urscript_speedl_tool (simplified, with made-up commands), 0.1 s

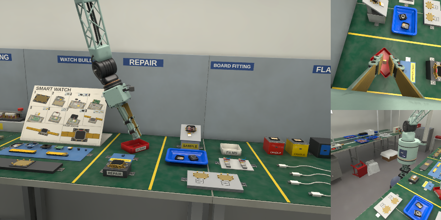R -129 353 1055, 43 90 -5, -10 0 -99, 23. Base. Camera 432, 1 22 98, 100 -4 0

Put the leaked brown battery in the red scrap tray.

speedl(in_tool([0.023, 0.058, -0.152, 0.00, 0.00, 0.00]), a=5)
rq_move(164)
set_base([0.000, 0.000, 0.00])
